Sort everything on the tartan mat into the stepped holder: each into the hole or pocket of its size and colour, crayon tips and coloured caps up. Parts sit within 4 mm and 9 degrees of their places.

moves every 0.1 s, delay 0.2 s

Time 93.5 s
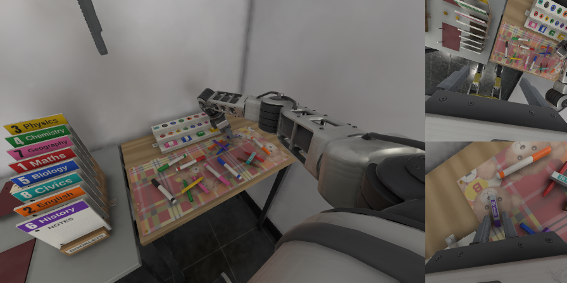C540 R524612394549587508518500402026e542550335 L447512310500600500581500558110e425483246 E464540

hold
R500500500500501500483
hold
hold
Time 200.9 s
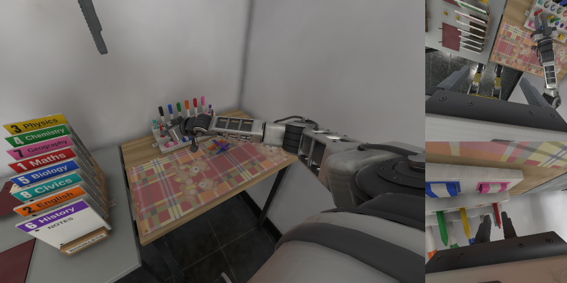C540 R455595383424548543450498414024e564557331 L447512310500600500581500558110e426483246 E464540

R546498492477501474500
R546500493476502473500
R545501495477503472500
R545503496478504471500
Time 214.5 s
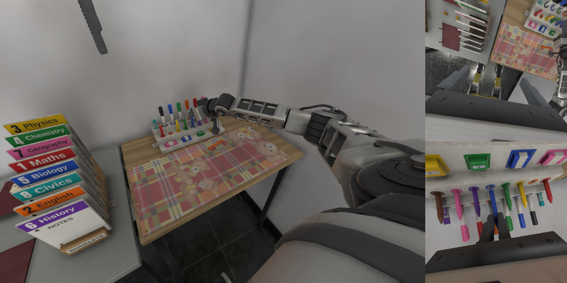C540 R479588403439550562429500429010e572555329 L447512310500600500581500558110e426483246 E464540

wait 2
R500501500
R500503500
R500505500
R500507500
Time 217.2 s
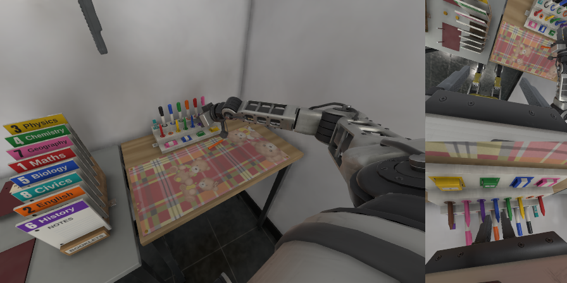C540 R486592397438558552440508420021e580549327 L447512310500600500581500558110e426483246 E464540

R516501490498478486500
R516503490498475485500
R516504489498472486500
R517506489497469487500
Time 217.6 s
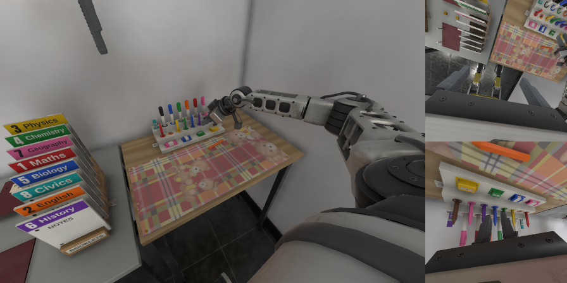C540 R494592393439573532469515406021e580545328 L447512310500600500581500558110e426483246 E464540

R518507490496467488500
R518510491496466489500
R518512491495466492500
R516514491494468494500
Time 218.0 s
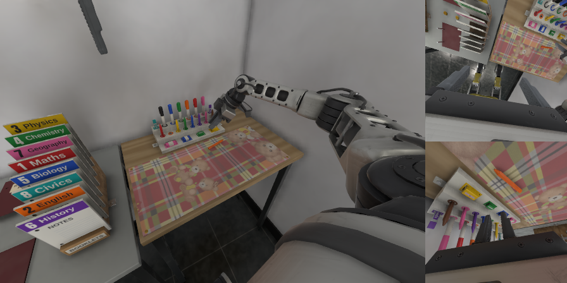C540 R501595388446584500518512402021e573546331 L447512310500600500581500558110e426483246 E464540

R514514493495473496500
R510514494496480498500
R508514496497486499500
R505512498499493499500
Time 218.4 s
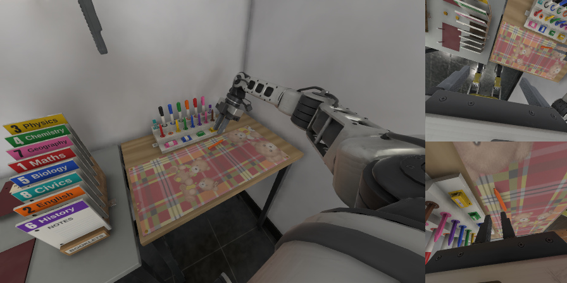C540 R508600385459587473558502419021e559547335 L447512310500600500581500558110e426483246 E464540

R502509500500498499500
R501505500
R500502500
hold
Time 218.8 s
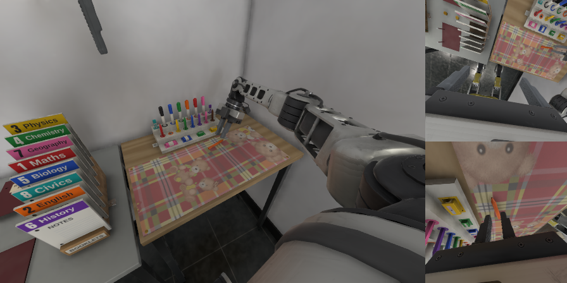C540 R509605384462587467566500425021e555548335 L447512310500600500581500558110e426483246 E464540

hold
R500508500500499500503
R499515499
R499517499
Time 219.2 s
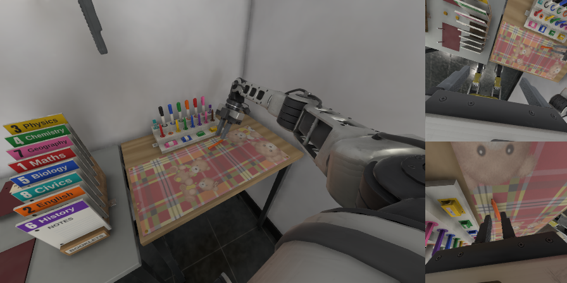C540 R509606384463587467566500425024e554548335 L447512310500600500581500558110e426483246 E464540

R500514500
R500508500
hold
hold
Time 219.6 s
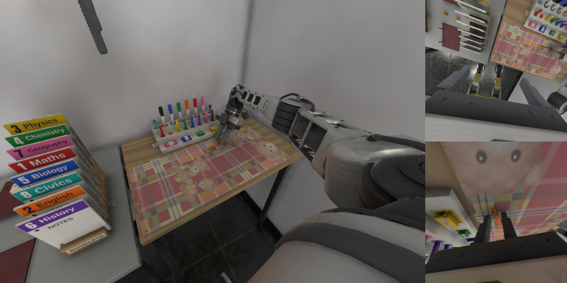C540 R509612384463587467567500425024e552551335 L447512310500600500581500558110e426483246 E464540

hold
R500500500500500500485
hold
hold
hold
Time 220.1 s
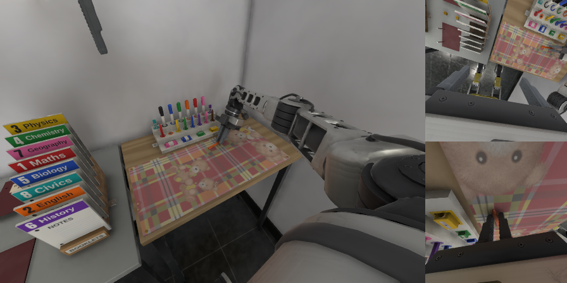C540 R509612384463587467567500425010e552551335 L447512310500600500581500558110e426483246 E464540

R499495500501499501500
R497486500502498502497
R492480501506496504500
R486477501513491507500
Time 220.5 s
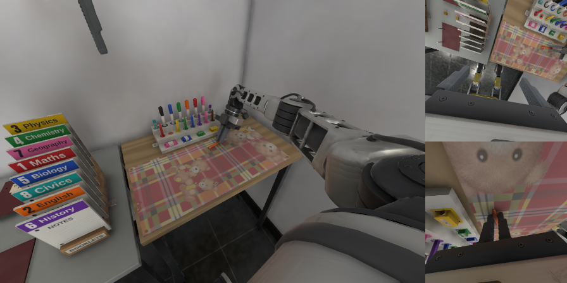C540 R509609384462587467568502426010e554550335 L447512310500600500581500558110e426483246 E464540

R481477501519487510500
R478479501523484512500e527494495
R476482501525483511500e522493496
R474483501527483510500e517498496
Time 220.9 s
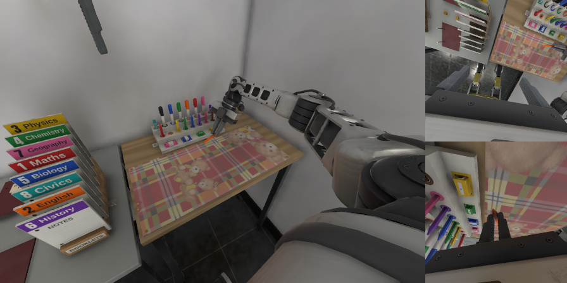C540 R500599384453587486579534448010e565547333 L447512310500600500581500558110e426483246 E464540

R473484502528483508500e513500496
R473486502528483506500
R473487502528484504500
R473488502529484503500
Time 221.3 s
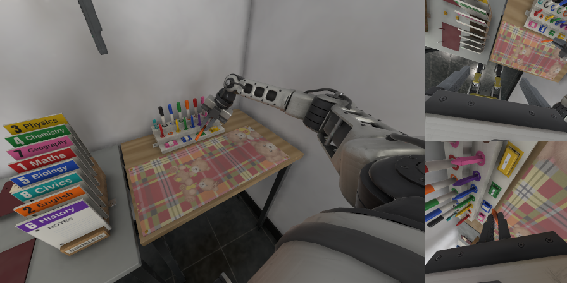C540 R489593385446584506582555484010e571547332 L447512310500600500581500558110e426483246 E464540

R473489502529485501500
R473490502530486500500
R472490502530487498500
R472492502530488496500
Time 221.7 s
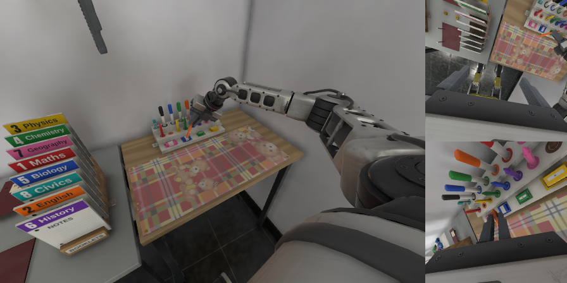C540 R477588386440574529580554528010e571547331 L447512310500600500581500558110e426483246 E464540

R472493503531488495500
R473494504531489494500
R474496504529491493500
R477499505525494492500
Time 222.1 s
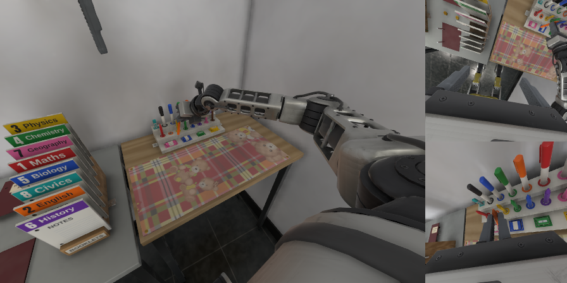C540 R465585387437560549574526562010e566549333 L447512310500600500581500558110e426483246 E464540

R481503505518496494500
R486506506511498497500
R491508505505499499500
R497507502
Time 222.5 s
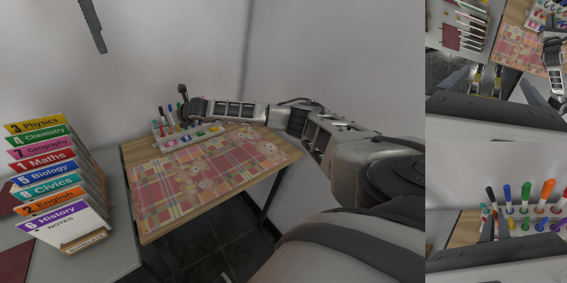C540 R456586389438550561571501571010e559553333 L447512310500600500581500558110e426483246 E464540

R500504500
hold
hold
hold
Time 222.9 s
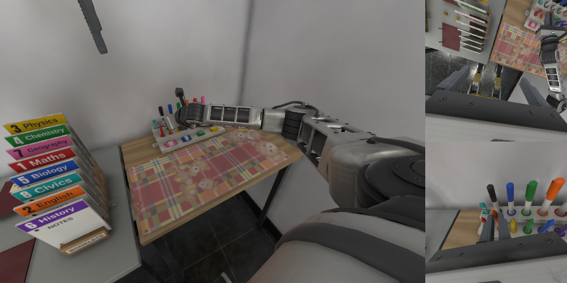C540 R455588390438550561570500571010e558554333 L447512310500600500581500558110e426483246 E464540

R500501500
R500502500
R500504500
R500505500
R500507500
R500510500
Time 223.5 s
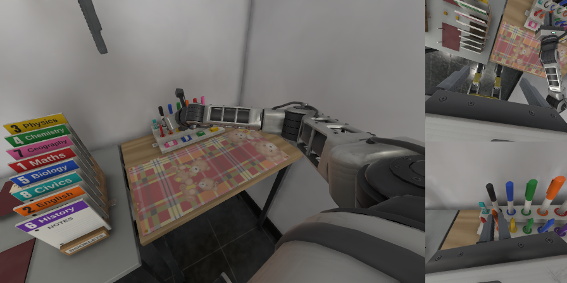C540 R455589390438549561570500571010e557555333 L447512310500600500581500558110e426483246 E464540

R500511500
R500511500
R500509500
R500508500
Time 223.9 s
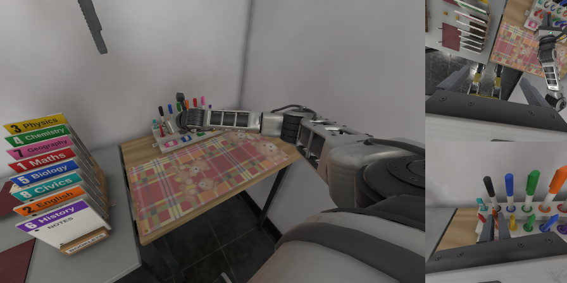C540 R455593390438549561570500571010e557557332 L447512310500600500581500558110e426483246 E464540

R500504500
hold
R500500500
hold
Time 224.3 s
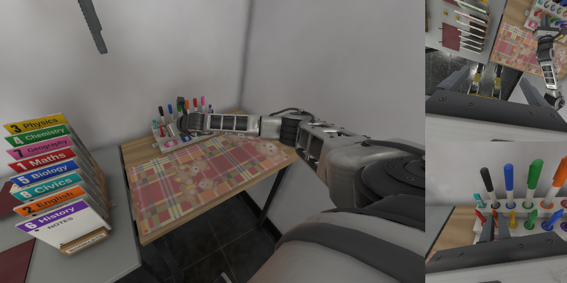C540 R455596390438549561570500571010e557558332 L447512310500600500581500558110e426483246 E464540

R500500500500500499513
hold
R500500500500500500500
hold
R501499499
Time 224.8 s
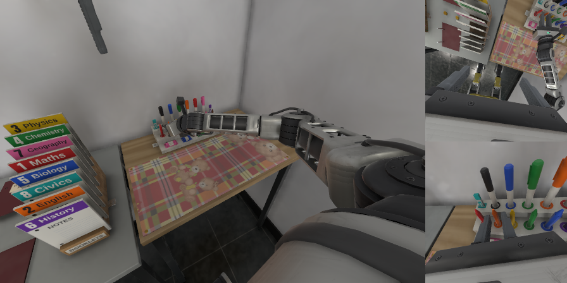C540 R455596390438550561570500571023e556558332 L447512310500600500581500558110e426483246 E464540

R505495495
R511489489
R517481484
R520474480
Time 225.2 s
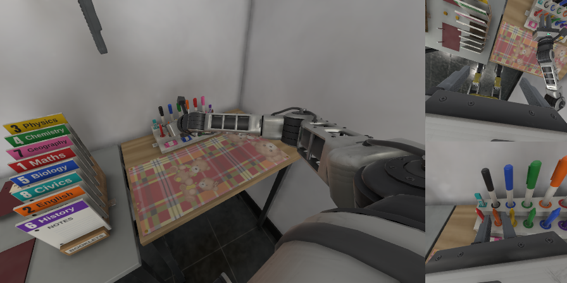C540 R459592386438550561570500571023e560557332 L447512310500600500581500558110e426483246 E464540

R522467478
R523463477
R521464479
R518469482
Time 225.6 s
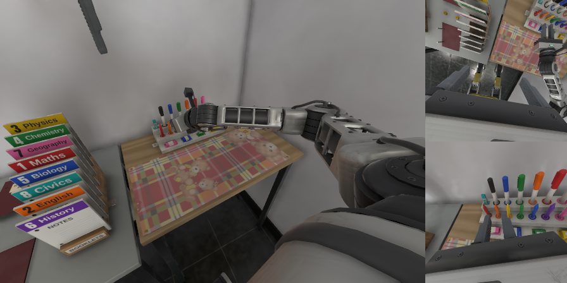C540 R467580378438550561571500571023e572550330 L447512310500600500581500558110e426483246 E464540

R514476486
R511482489
R507489492
R505494495
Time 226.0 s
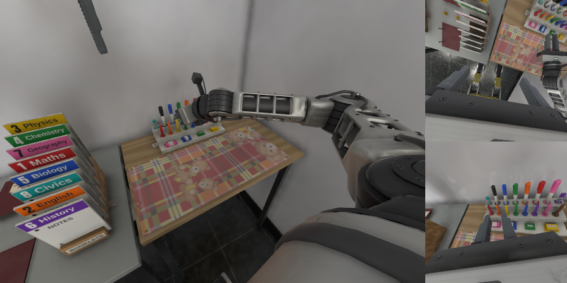C540 R474568371438550561570500571023e579545328 L447512310500600500581500558110e426483246 E464540

hold
R501499499
hold
hold
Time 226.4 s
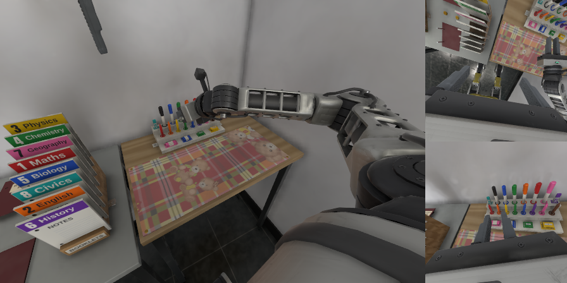C540 R475567370438550561570500571023e581544328 L447512310500600500581500558110e426483246 E464540

hold
hold
hold
hold
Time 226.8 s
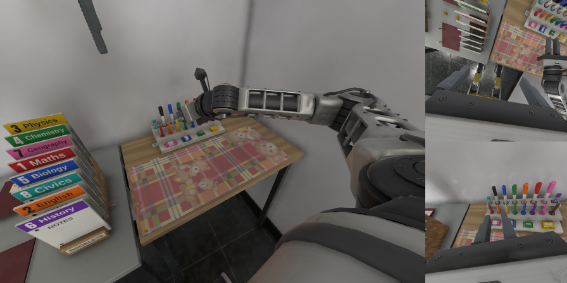C540 R475567370438550561570500571023e581544328 L447512310500600500581500558110e426483246 E464540

hold
hold
hold
hold
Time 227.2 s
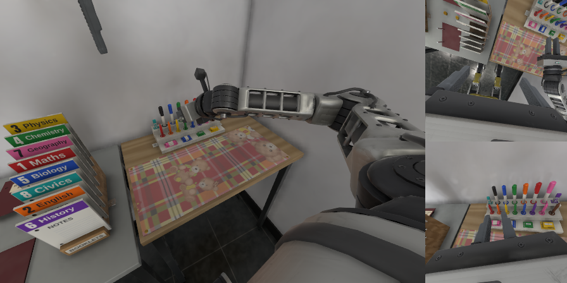C540 R475567370438550561570500571023e581544328 L447512310500600500581500558110e426483246 E464540

done
